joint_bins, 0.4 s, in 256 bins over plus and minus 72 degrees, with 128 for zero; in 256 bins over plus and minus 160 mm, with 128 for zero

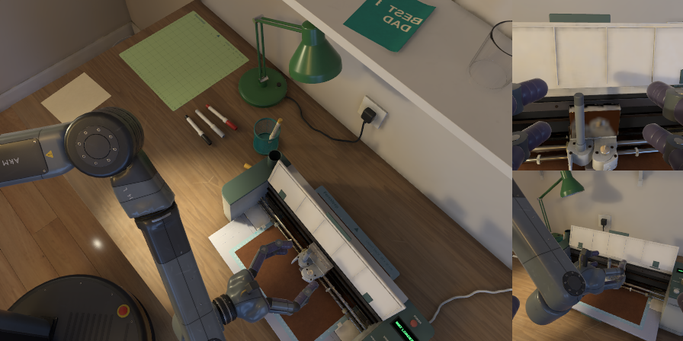R joints 10 27 5 115 -89 71 -140, 589 -94 405, 40 89 -22, 92 -40 3, 151, tips 22 -87 176, 22 87 176, -22 87 176, -22 -87 176. L joints 101 19 -133 91 -155 89 40, 767 212 186, 82 54 -19, 55 -84 0, 88, tips 22 53 176, 22 -54 176, -22 -54 176, -22 54 176. Torso joints 649. Camera 656 2 1122, 0 44 -90, 100 5 3

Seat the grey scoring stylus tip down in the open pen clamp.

128 128 128 128 128 128 128 255 128 128 128 128 128 128 128 128 128 128 128 128 146 140 139 141 153 111 104 152 128 129 128 128 128 128 128 128 128 128 128 128 129
